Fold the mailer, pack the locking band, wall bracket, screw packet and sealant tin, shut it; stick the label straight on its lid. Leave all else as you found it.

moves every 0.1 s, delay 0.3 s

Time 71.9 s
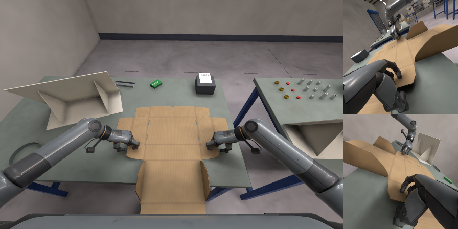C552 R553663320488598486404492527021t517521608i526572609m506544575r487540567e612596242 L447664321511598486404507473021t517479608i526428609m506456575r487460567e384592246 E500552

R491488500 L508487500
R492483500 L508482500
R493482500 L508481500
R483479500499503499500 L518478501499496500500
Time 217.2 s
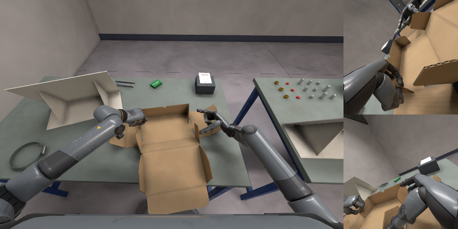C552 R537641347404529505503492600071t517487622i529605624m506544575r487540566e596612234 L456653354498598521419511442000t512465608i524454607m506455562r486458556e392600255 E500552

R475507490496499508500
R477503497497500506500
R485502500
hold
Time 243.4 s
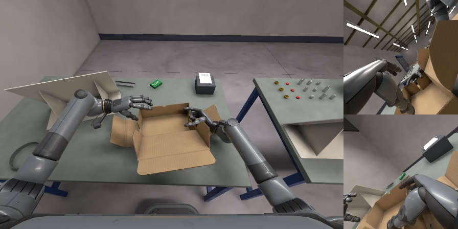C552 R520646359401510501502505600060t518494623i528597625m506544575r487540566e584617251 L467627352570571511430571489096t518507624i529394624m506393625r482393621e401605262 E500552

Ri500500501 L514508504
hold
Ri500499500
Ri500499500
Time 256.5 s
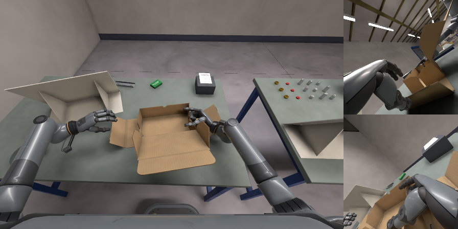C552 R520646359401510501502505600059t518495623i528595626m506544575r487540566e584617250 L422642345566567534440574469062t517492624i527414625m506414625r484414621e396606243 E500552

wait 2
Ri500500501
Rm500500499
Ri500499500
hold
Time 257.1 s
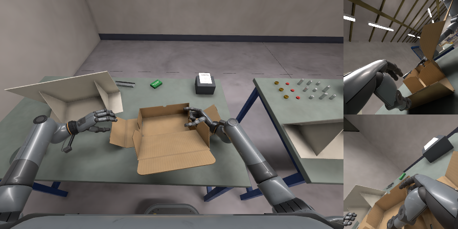C552 R520646359401510501502505600059t518495623i528596626m506544575r487540566e584617250 L422642345566567534440574469062t517492624i527414625m506414625r484414621e396606243 E500552

Ri500500499
hold
Ri500502500m500500501
hold
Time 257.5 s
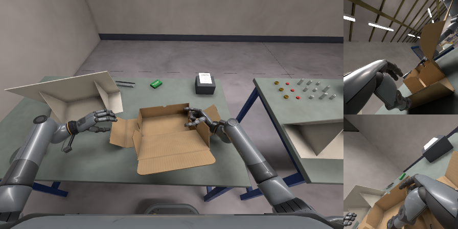C552 R520646359401510501502505600059t518495623i528595626m506544574r487540566e584617250 L422642345566567534440574469062t517492624i527414625m506414625r484414621e396606243 E500552

Ri500501500
hold
L501501501t500503500i500498500m500497500r500497500
L504501500498504505500t500509500i501492500m500492500r499492500
L507499500496509511500t500514500i501487500m500487500r499488500
Rt486500498 L508498500495511514500t500517498i501485499m500484500r499485500
Rm500500499 L508499499495511514500t500513498i501488499m500487500r499491500
L508499499496511514500r499493500
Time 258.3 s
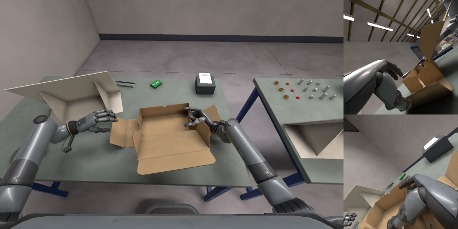C552 R520646359401510501502505600059t518495623i528596626m506544575r487540566e584617250 L423642344564571530435571471073t517497624i528409625m506409625r483408621e394604244 E500552

Ri500499500 L508499499495511514500r500496500
L510502500495510515500
L512507500496508515500
Rt485499498 L514518501496505516500r500499500
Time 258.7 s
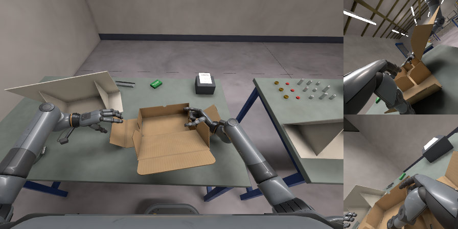C552 R520646359401510501502505600059t518495623i528596626m506544575r487540566e584617250 L426642343551585515418553479096t517513622i529395624m506394625r482395621e390598249 E500552

L517527503497502517500
L518521505498500512500e501499508
L517509505
Rm500500501 L516503504500500502500
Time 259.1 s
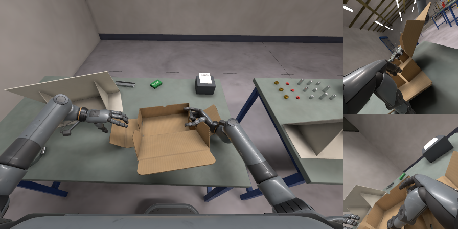C552 R520646359401510501502505600058t518495623i528595626m506544575r487540566e584617250 L431647342530595505406531485096t517513622i529395624m506393625r482393621e389596254 E500552

L517503504
Ri500499500 L517504504500500501500
L516504504t500499500
L509502502500500494500m500497499
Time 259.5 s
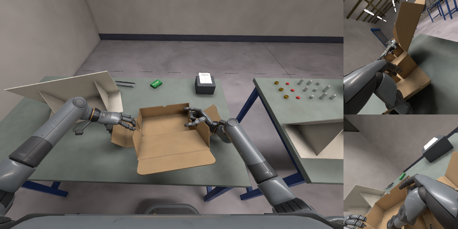C552 R520646359401510501502505600059t518494623i528595626m506544575r487540566e584617250 L438651343522597504404522485096t517514621i529395624m506393625r482393621e390597256 E500552

L500499501502500486500t500499501m500496499
L493498501503500482500i500497499
Ri500499501 L491499501503499481500i500498499
Rt486500498m500500499 L490499503503496482500m500501500
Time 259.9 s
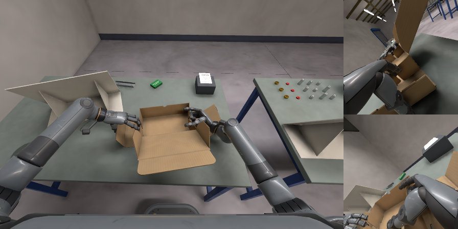C552 R520646359401510501502505600059t518494623i528594626m506544575r487540566e584617250 L442651344528596505405528485096t517513621i529396624m506395625r482393621e392599255 E500552

L490500506504492484500t501499500m500501500
L489500507504489485500
Ri500499500 L489500507504489485500
Ri500501500 L489499507504490485500t500501500
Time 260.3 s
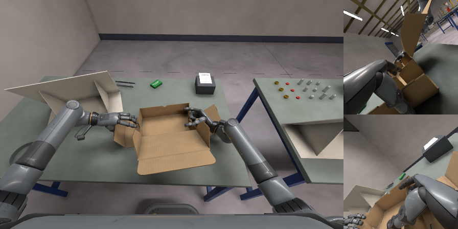C552 R520646359401510501502505600059t518494623i528594626m506544575r487540566e585617250 L439650344552584512417554483096t517512622i529394623m506392624r482393621e395604252 E500552

Ri500502499 L491500507504490485500
Rm500500501 L499502506504496485500
Ri500502499 L509504504504503486500
L515504505503506491500
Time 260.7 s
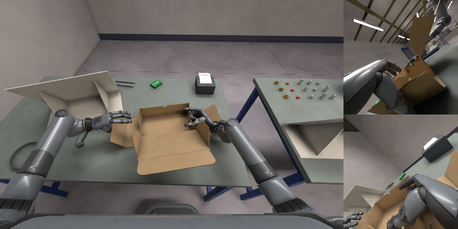C552 R520646359401510501502505600059t518494623i528595626m506544574r487540566e585617250 L434648347567569527435572476096t517513622i529394623m506393624r482393621e400608249 E500552

L516502505501506497500
L512497504500504501500
L508493503499502502500e495496499
L505495502499501502500e495497498
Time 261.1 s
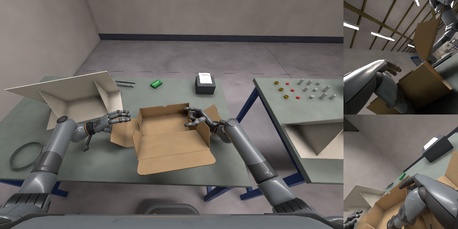C552 R520646359401510501502505600059t518494623i528596626m506544575r487540566e584617250 L438649348579555527448583482096t517513622i529394623m506393624r482393621e405611256 E500552

Ri500500501m500500499 L503499502t500497501e498499499
hold
Ri500498500 Lt500496501
Ri500498500
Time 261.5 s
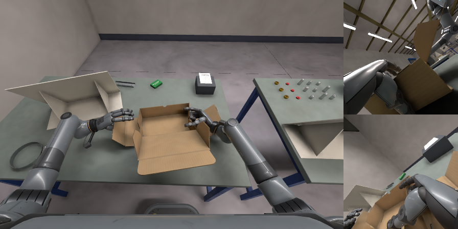C552 R520646359401510501502505600060t518494623i528597626m506544575r487540566e584617250 L441647348578558525445582483096t517515621i529394623m506393624r482393621e404610256 E500552

Ri500501499
Lt500496501
Ri500503499 Lt501496502
Rm500500501
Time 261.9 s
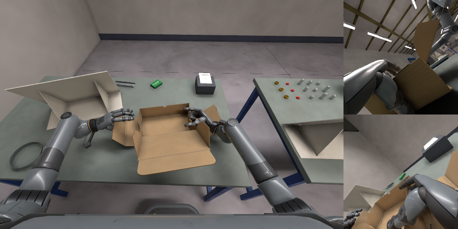C552 R520646359401510501502505600059t518494623i528596626m506544575r487540566e585617250 L441647348578558525445582483096t516514621i529394623m506393624r482393621e404610256 E500552

Ri500501500
Lt501495501
hold
Ri500499500 Lt501495501
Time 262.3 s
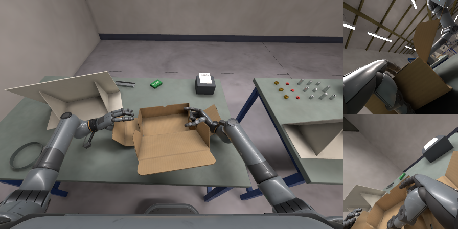C552 R520646359401510501502505600060t518494623i528598625m506544575r487540566e584617250 L441647348578558525445582483096t517514621i529394623m506393624r482393621e404610256 E500552

hold
Ri500499500
Rm500500499
Ri500499500
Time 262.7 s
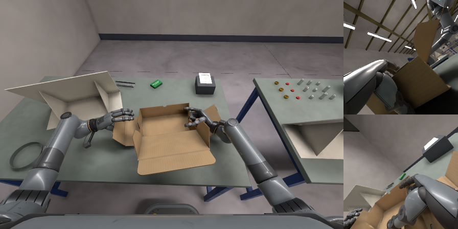C552 R520646359401510501502505600060t518494623i528597626m506544575r487540566e584617250 L441647348578558525445582483096t517511622i529394623m506393624r482393621e404610256 E500552

hold
Lt501496500
Rt487500498 Lt501497500
Ri500499501
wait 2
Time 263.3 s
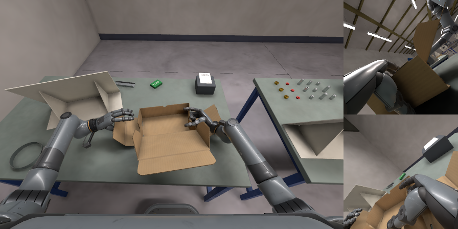C552 R520646359401510501502505600059t518494623i528595626m506544575r487540566e584617250 L441647348578558525445582483096t517510622i529394623m506393624r482393621e404610256 E500552

Rt487500498
Ri500499500m500500501
Ri500500499
Ri500501499
Rt486500499
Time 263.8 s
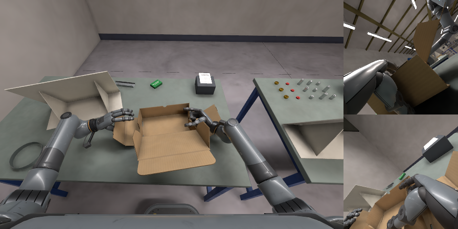C552 R520646359401510501502505600058t518495623i528595626m506544575r487540566e585617250 L441647348578558525445582483096t517510621i529394623m506393624r482393621e404610256 E500552

Ri500502500
Rm500500499
Rt487500497
Ri500499500
hold
Rt486499498
